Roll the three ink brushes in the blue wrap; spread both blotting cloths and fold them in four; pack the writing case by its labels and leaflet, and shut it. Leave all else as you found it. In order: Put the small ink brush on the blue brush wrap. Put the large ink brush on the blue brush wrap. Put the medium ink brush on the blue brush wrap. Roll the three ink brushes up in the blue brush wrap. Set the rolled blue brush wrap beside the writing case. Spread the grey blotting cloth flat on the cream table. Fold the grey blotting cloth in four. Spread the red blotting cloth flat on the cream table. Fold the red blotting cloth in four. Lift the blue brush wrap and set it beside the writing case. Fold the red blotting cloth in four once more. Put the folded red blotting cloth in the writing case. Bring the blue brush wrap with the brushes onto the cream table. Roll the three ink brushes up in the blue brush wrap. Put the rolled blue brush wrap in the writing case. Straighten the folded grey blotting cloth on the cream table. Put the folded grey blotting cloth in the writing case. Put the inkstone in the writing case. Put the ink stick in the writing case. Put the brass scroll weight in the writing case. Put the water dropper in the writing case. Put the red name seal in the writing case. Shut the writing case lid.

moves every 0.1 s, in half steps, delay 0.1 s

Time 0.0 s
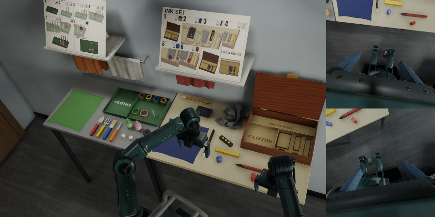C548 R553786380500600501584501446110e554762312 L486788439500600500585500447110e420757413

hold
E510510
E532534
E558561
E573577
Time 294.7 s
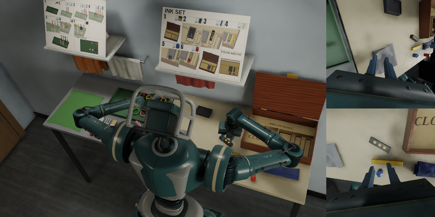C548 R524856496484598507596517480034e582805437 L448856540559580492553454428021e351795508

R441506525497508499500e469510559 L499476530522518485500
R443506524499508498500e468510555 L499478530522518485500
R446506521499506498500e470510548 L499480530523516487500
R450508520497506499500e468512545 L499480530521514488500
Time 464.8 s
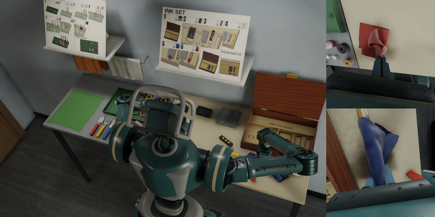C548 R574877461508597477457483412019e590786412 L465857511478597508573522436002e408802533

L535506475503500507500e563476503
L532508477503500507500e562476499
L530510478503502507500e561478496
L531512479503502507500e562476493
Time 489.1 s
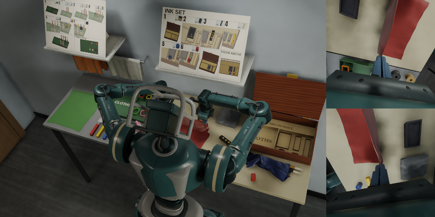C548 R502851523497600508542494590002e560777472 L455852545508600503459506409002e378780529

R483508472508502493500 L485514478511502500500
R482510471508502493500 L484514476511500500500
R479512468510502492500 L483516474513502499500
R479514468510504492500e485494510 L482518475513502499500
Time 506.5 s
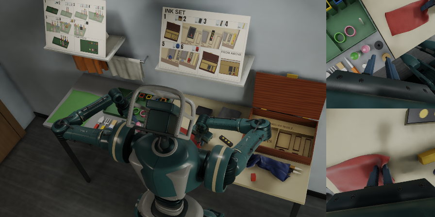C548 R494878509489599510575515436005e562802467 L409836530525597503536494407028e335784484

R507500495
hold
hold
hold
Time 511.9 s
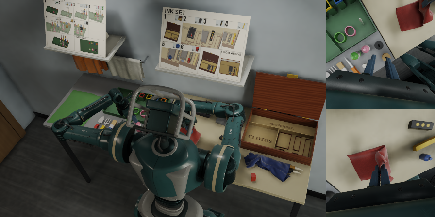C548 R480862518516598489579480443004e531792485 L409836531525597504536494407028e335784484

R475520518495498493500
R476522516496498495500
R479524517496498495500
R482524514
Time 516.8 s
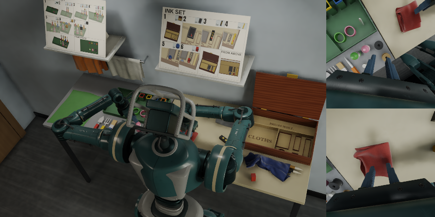C548 R478866517493600504585508447032e548795478 L409836531525597503536494407028e335784484

R522524485503500503500
R521524488503500503500
R515520490
R512516493501498502500
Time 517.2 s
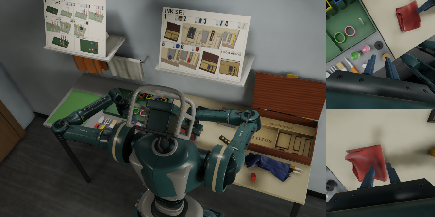C548 R483871513490599506584512448035e553797475 L409836531525597503536494407028e335784484

hold
hold
R500500500
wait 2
R498508501
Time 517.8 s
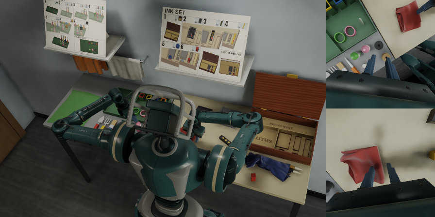C548 R484872513490599506585512449035e554798474 L409836531525597503536494407028e335784484

R497516503500502500500
R493524503
R493524503
R493522503
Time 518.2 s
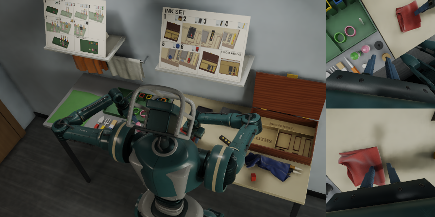C548 R483876513490599506584512448035e552800475 L409836531525597503536494407028e335784484

R496516501
R498510501
hold
hold
R499504503501502502493
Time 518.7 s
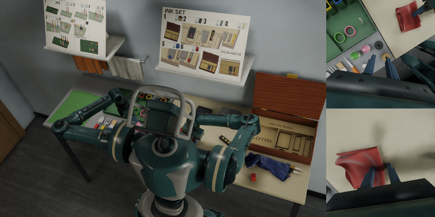C548 R482878514490599506585512448035e551802475 L410836530525597504536494407028e335784484

R497504503501502502486
R493504505501500502500
R493502505500500500490
R494502502500500500500
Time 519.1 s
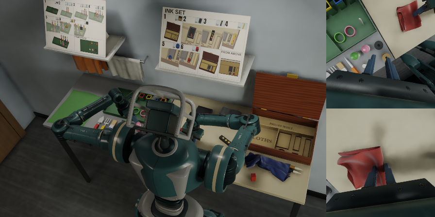C548 R482878514490599506584512447018e550802475 L410836530525597503536494407028e335784484

R494502502500500500492
R494502502500500500493
R494502502500500500494
R494502502500500500493
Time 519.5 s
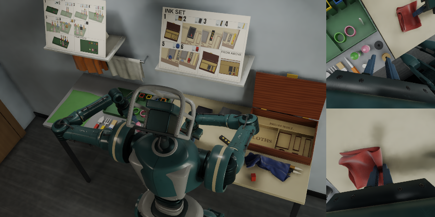C548 R481878515490599507584512447013e549802476 L409836530525597504536494407028e335784484

R497502503500500500494
hold
R498502501
hold
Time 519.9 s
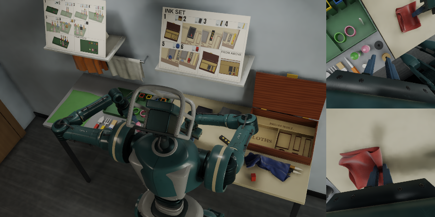C548 R480878515490599507584512447013e549802476 L409836530525597504536494407028e335784484

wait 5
R500500500
Re501494502
hold
R500500500 L500500500
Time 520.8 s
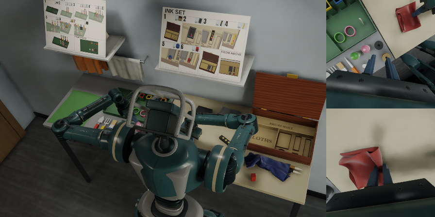C548 R480878515490599507584512447013e549801476 L409836530525597503536494407028e335784484

hold
R498498501
R498500501500500500495
R500500500500500500495
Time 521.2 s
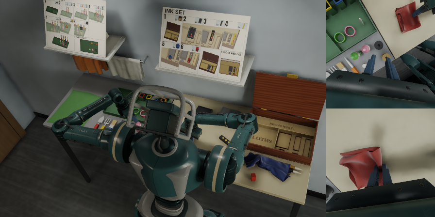C548 R480877515490599507584512447011e548801476 L410836530525597504536494407028e335784484

R500502500500500500495
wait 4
R500500500
R500498500
R501496502
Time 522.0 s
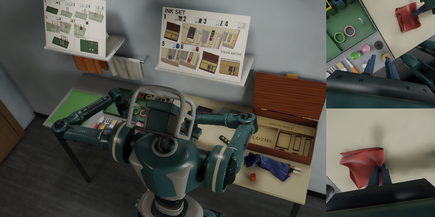C548 R480877515490599507584512447009e549801476 L409836530525597503536494407028e335784484

R501494502
R500492500
R498490501
R498488501
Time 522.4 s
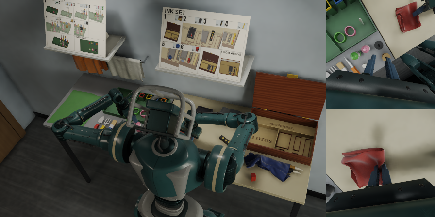C548 R480876515490599507584512447009e549800476 L409836530525597503536494407028e335784484

R498484501501498502500
R496478501
R497474503500498504500
R495472504
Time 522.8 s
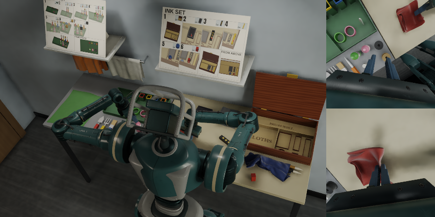C548 R479872516489599507584513448005e550799476 L410836530525597503536494407028e335784484

R497474503501500504490
R496478501
R498486501501500502500
R498492501
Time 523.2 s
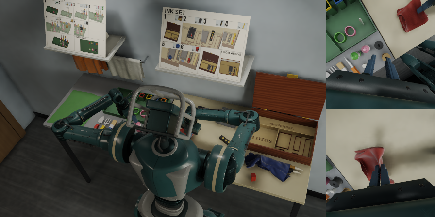C548 R478867516486599508584516448004e551797476 L409836530525597503536494407028e335784484

hold
hold
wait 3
R504486500501500502500
R506470500501500504500e517482493
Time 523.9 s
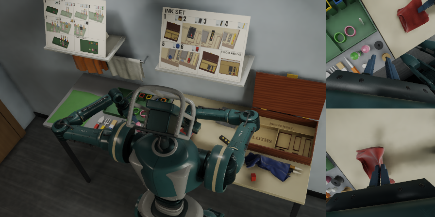C548 R478866516486599507584516448004e551796476 L409836530525597503536494407028e335784484

R511456500502500506500e522472491
R510450498502498506500
R513446499503498507500
R513446499501498508500
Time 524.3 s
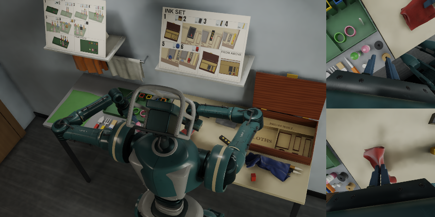C548 R481856516481598509584521450004e556791474 L409836530525597503536494407028e335784484

R517448500503498507500
R519452499503498507500
R528456495504498509500
R539458495504498509500
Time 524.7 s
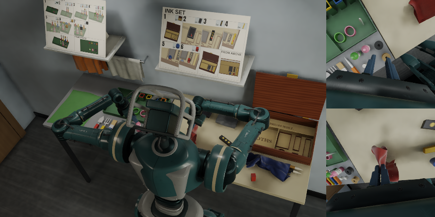C548 R484846516476597511583526451004e562788470 L409836530525597503536494407028e335784484

R551460493506498510500
R565462490506498510500e558490441
R575462488507498512500e559488432
R583464487507496512500
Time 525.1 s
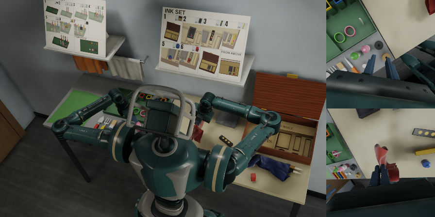C548 R496838514469594515582534454004e574785458 L409836531525597503536494407028e335784484

R585468486507496512500
R585474486504498511500
R581480488504498511500
R576486492506498510500
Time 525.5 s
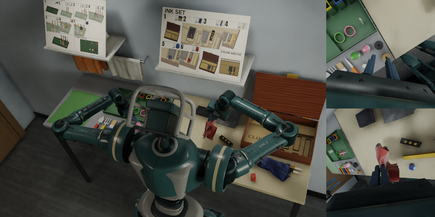C548 R513832512461590518579543457004e584786441 L410836530525597503536494407028e335784484

R571492496506496509500
R568496497506496509500
R566498500506498509500
R567500502505498507500
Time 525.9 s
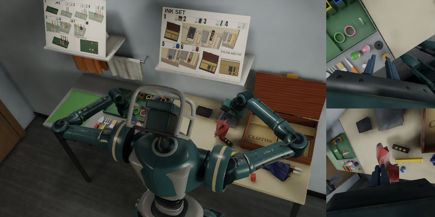C548 R528830510454586521577550461004e587788430 L409836531525597503536494407028e335784484

R567498502505498507500e508498467
R565498502505498507500
R563498503505498507500
R560498505505498507500
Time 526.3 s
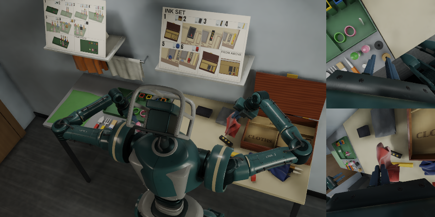C548 R542830511449583523575556464004e589788424 L409836530525597503536494407028e335784484

R555500504505498507500
R551500504505498507500
R543500500504498505500
R537502501503500503500
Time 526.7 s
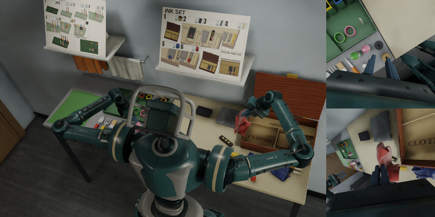C548 R553830511445580525573560467004e589789422 L409836530525597504536494407028e335784484

R532504498501500504500
R527510498501500504500
R523518498501500504500
R519524499501500504500
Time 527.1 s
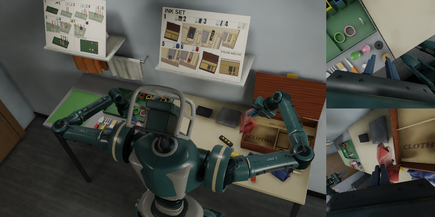C548 R560831511443578526571563468004e589791421 L409836530525597503536494407028e335784484

R517522500
R513516499501500502500
R506510500
hold
